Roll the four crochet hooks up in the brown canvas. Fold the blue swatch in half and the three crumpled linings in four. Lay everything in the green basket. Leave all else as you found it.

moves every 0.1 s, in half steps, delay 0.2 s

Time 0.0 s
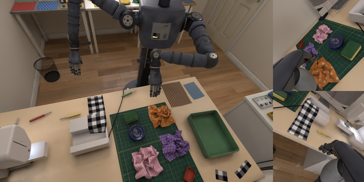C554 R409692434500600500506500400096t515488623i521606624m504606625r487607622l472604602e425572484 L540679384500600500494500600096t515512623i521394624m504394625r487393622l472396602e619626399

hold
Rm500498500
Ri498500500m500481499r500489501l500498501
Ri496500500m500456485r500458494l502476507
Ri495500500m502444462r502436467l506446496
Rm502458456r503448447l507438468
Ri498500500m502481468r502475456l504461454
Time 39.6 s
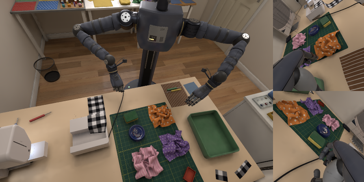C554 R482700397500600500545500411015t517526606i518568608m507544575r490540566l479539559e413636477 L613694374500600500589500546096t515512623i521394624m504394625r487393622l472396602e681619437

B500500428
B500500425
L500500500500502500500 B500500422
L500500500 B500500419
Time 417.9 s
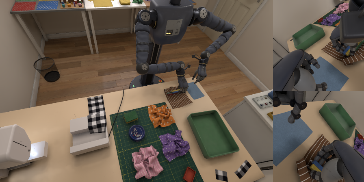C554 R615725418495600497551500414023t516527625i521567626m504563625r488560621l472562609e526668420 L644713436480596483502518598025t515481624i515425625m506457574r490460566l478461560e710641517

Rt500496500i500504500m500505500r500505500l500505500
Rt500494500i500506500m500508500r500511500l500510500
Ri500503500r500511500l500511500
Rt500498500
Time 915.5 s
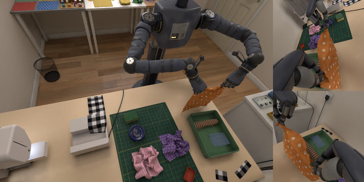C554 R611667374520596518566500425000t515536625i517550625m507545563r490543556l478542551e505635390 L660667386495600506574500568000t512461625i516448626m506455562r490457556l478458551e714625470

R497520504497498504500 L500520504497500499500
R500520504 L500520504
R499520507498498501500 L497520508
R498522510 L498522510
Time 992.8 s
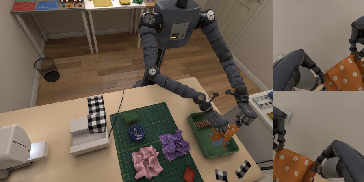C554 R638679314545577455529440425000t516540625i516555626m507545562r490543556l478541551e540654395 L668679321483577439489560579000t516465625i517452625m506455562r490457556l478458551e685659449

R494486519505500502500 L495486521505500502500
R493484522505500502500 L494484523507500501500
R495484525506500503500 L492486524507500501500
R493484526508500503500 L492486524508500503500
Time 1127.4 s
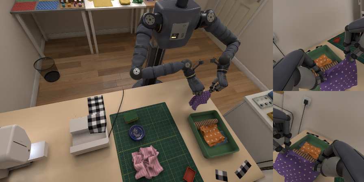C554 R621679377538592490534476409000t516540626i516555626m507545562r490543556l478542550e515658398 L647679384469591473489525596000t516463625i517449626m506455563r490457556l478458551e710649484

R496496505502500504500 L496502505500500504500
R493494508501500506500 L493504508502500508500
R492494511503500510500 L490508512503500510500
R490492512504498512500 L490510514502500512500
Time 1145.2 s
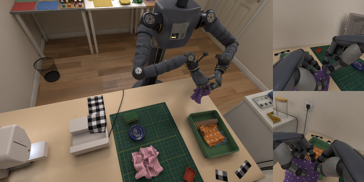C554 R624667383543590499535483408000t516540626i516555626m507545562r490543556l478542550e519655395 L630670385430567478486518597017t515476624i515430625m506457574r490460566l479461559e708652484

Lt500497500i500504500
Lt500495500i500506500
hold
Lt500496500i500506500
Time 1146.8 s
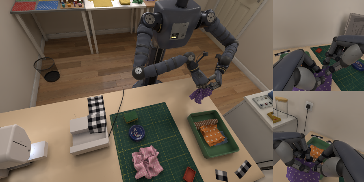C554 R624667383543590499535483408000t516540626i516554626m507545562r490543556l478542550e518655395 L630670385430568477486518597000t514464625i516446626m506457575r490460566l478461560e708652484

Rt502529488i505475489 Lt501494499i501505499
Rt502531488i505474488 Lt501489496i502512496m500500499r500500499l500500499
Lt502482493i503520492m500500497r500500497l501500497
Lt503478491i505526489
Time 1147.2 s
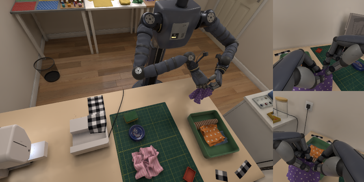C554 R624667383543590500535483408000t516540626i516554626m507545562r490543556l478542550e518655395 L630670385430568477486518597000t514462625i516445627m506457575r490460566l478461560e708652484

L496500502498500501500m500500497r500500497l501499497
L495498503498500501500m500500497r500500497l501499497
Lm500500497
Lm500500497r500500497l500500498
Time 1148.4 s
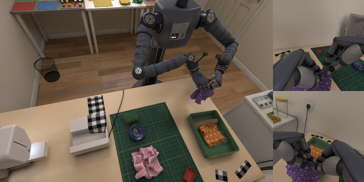C554 R624667383543590500535483408000t516541626i516554626m507545562r490543556l478542550e518655395 L630670385430567476485519597000t513459624i516445627m506457564r490459557l479459552e708652484

Lm500499499
hold
hold
hold
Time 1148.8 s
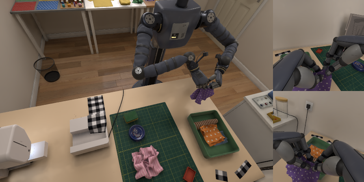C554 R624667383543590500535483408000t516541626i516554626m507545562r490543556l478542550e518655395 L630670385430567476485519597000t513459624i516445627m506455563r490457556l478458551e708652484

hold
hold
Rl500500501
Rt501520493i503483493m500500502r500499502
Rt500493500i500507500m500499507r500498504l501498505
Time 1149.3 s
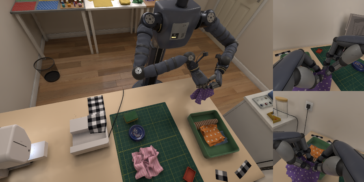C554 R624667383543590500535483408000t516541626i516554626m507545562r490543556l478542550e518655395 L630670385430567476485519597000t513459624i516445627m506455562r490457556l478458551e708652484

Rt500473499i499528500m500500507r500497508l501497506
Rt499466498i498533499m500498508r500499505l501498506
Rt499469496i499528498m500500502 L498500501t504485494i504521492
Rt500485498i500511499m500500505r500500502l500500503 Lt503491497i503515495
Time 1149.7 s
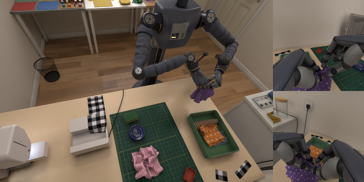C554 R624667383543590499534483408025t516520626i515576627m507544570r490540562l478539557e518654395 L630671385430567477485518597000t513459624i516445626m506455562r490457556l478458551e708652484

Rt500496499r500500502
Rr500500502
Rt500501500i500499500r500500502 Li501514495
hold
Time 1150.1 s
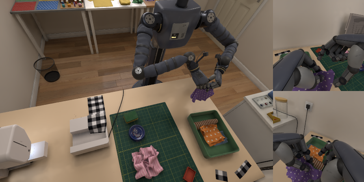C554 R624667383543590499534483408045t515506624i515587626m507544574r490541564l478539559e518654395 L630671385430567477485518597000t514460624i518446626m506455562r490457556l478458551e708652484

hold
hold
R497500499502498499500
R492500497503498496500
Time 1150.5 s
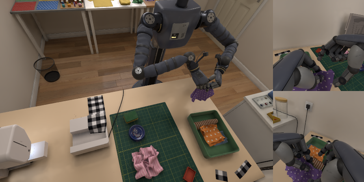C554 R624667383543590499534483408044t515506624i515587625m507544575r490541566l478539559e518654395 L630670385430567477485518597000t513460624i516446626m506455562r490457556l478458551e708652484

R484500495502500495500
R477500494503500494500
R471502492505498493500e456496507
R467504492507498492500
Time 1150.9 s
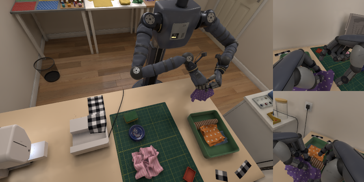C554 R621667382546589501535483408044t515506624i515587625m507544575r490541566l478539559e514655396 L630670385430567477485518597000t513460624i516446626m506455562r490457556l478458551e708652484

R466506491508498489500
R468506490508498489500
R473506491508498489500
R478508493508500489500 L500500500501500502500
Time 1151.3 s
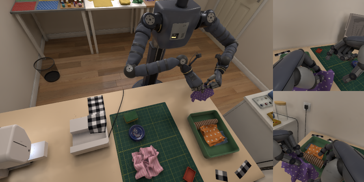C554 R615668381552586506535486407044t515506624i515587625m507544575r490541566l478539559e505655398 L630670385430567477485518597000t513460624i516446626m506455562r490457556l478458551e708652484

R481510494505500488500 L502498499
R481512494505500488500 L502498499500500504500
R481514494507500487500 L501498502500502504500
R481514494508500489500 L501498502498502505500
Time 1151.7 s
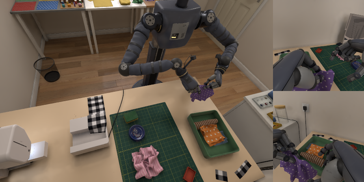C554 R611670379558581510534487407044t515506624i515587625m507544575r490541566l478539559e497656403 L630670385429567477485518597000t513460624i516446626m506455562r490457556l478458551e708652484

R482516496508500489500 L502496499499500507500
R484520495507500487500 L502498499501500506500
R486522494507500487500 L500496500501502506500
R483524493505500488500 L500496500499502507500
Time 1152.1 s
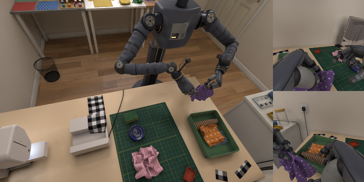C554 R607673378566574515533490406044t515506624i515587625m507544575r490541566l478539559e488657408 L630670385426563478485517597000t513460624i516446626m506455562r490457556l478458551e709652485

R486526494505498488500 L500498500499500507500
R487526496508500489500 L500498500501500506500
R488528495508500489500 L502496499501502506500
R488530495505500488500 L502496499498502505500
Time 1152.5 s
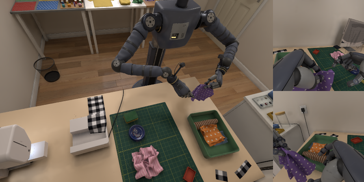C554 R604678377572567519533491406044t515506624i515587625m507544575r490541566l478539559e484658413 L630669385422559478485516598000t513460624i516446626m506455562r490457556l478458551e709651485

R489532497505500488500 L500498500499500507500
R492532497507500487500 L500498500501500506500
R494536497508500489500 L503498501501502506500
R494536497508500489500 L502496499499502507500
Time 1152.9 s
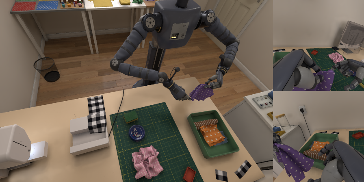C554 R602685376578559522532493406044t515506624i515587625m507544575r490541566l478539559e481659417 L630668385420555479485516598000t513460624i516446626m506455562r490457556l478458551e710650486

R495532496506500490500
R496528497504500491500 L500498500500500504500
R497522499503500494500
R500514500503500496500 L501498502501500502500
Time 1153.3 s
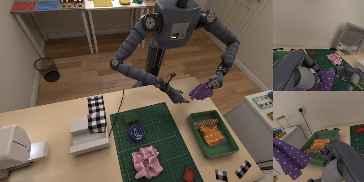C554 R601691376582552524532495405044t515506624i515587625m507544575r490541566l478539559e481660418 L630667385417552479485515598000t513460624i516446626m506455562r490457556l478458551e710649486

R502506499
L500500500
hold
hold
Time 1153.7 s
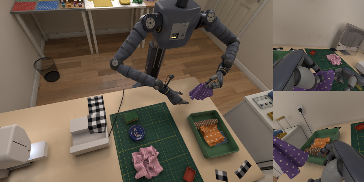C554 R601693376583551525532495405044t515506624i515587625m507544575r490541566l478539559e481661418 L630667385417551480485515598000t513460624i516446626m506455562r490457556l478458551e710649486

hold
hold
hold
hold
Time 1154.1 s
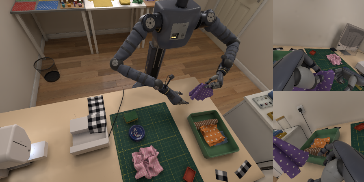C554 R601693376582551525532495405044t515506624i515587625m507544575r490541566l478539559e481661418 L630667385417551480485515598000t513460624i516446626m506455562r490457556l478458551e710649486

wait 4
Rt500499500i500502500
Rt500491500i500510500
Rt500483499i500517499
Rt500483499i500516498
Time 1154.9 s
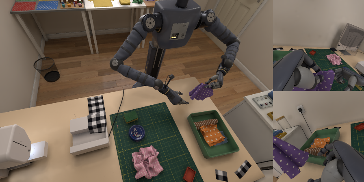C554 R601693376582551525532495405045t515506624i515588625m507544575r490541566l478539559e481661418 L630667385417551480485515598000t513460624i516446626m506455562r490457556l478458551e710649486

hold
hold
hold
hold
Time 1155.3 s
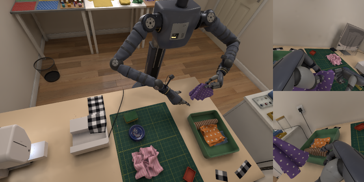C554 R601693376582551525532495405072t515487623i515605624m507544575r490541566l478539559e481661418 L630667385417551480485515598000t513460624i516446626m506455562r490457556l478458551e710649486

hold
R501500502
R504498503501500497500
R507496505500502496500
R512494505502504495500
R514492506502504495500
R517490507502504495500
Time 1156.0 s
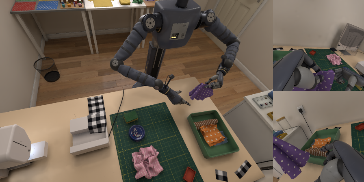C554 R602693376584549524531495405072t515487623i515605624m507544575r490541566l478539559e482663420 L630667385417551480485515598000t513460624i516446626m506455562r490457556l478458551e710649486

R520492508501504493500
R520494508503504492500e515522512
R520496508503504492500
R521496505503504494500
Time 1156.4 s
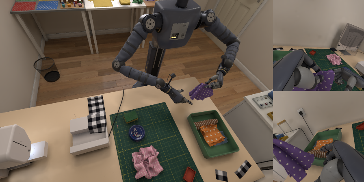C554 R606691378587544523528495404072t515487623i515605624m507544575r490541566l478539559e485668423 L630667385417551480485515598000t513460624i516446626m506455562r490457556l478458551e710649486

R522498507502504495500
R522500507500504496500
R522502507500504496500
R522500507501504497500
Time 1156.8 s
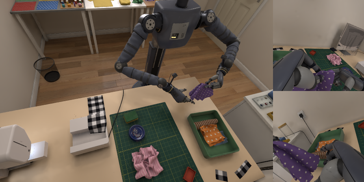C554 R611690379589540521525495403072t515487623i515605624m507544575r490541566l478539559e490674426 L630667385417551480485515598000t513460624i516446626m506455562r490457556l478458551e710649486

R522500507503502496500
R522500507502502495500
R522502507
R522502507501504497500
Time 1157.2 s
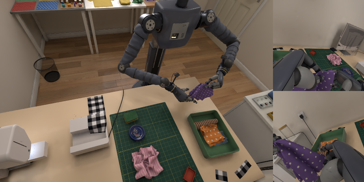C554 R615690380591538519523495403072t515487623i515605624m507544575r490541566l478539559e493678428 L630667385417551480485515598000t513460624i516446626m506455562r490457556l478458551e710649486

R521502505
R518502504501502497500
R513502504
R508502503499502498500
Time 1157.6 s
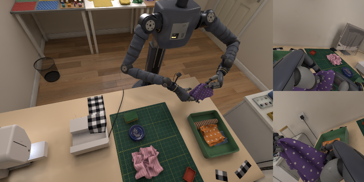C554 R620691381592535518521495402072t515487623i515605624m507544575r490541566l478539559e500682432 L630667385417551480485515598000t513460624i516446626m506455562r490457556l478458551e710649486

R504500503
hold
R500500500
hold
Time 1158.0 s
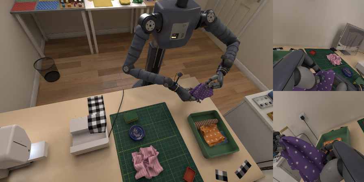C554 R622691382592534517520495402072t515487623i515605624m507544575r490541566l478539559e501684433 L630667385417551480485515598000t513460624i516446626m506455562r490457556l478458551e710649486

hold
hold
hold
hold
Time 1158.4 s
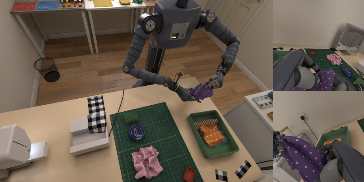C554 R622691382592534517520495402072t515487623i515605624m507544575r490541566l478539559e501684433 L630667385417551480485515598000t513460624i516446626m506455562r490457556l478458551e710649486

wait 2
Rt500501500i500499500
Rt500505501i500495501
Rt500508501i500495501
Rt500509501i500497500
Rt500507500i500500499
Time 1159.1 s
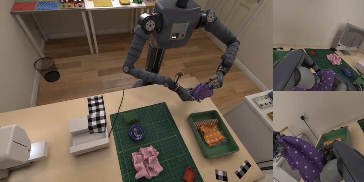C554 R622691382592534517520495402066t515490624i515599626m507544575r490541566l478539559e501684433 L630667385417551480485515598000t513460624i516446626m506455562r490457556l478458551e710649486

Rt500506500
Rt500506500i500503498
Rt500507500i500504498
Rt500507500i500504498
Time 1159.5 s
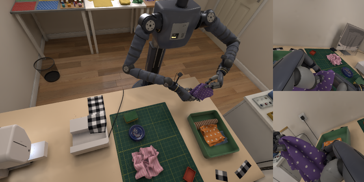C554 R622691382592534517520495402053t516501624i515593627m507544575r490541566l478539559e501684433 L630667385417551480485515598000t513460624i516446626m506455562r490457556l478458551e710649486

Rt500506500i500509498
Rt500506501
Rt500505500
Rt500504500
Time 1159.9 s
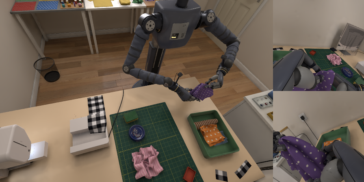C554 R622691382592534517520495402048t516508624i515599626m507544575r490541566l478539559e501684433 L630667385417551480485515598000t513460624i516446626m506455562r490457556l478458551e710649486

Rt500503500
Rt500503500
hold
Rt500502500
Rt500502500
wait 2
Rt500498500i500499500
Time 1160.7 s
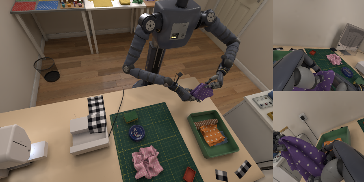C554 R622691382592534517520495402042t516515624i515601625m507544575r490541566l478539559e501684433 L630667385417551480485515598000t513460624i516446626m506455562r490457556l478458551e710649486

Rt500506499i500492502m500500498r500500499l501500499
Rt500501500i500498500m499500500r500499500l501500500
Rt499502500i499500499
Rt499501500r500500501
Ri500503498
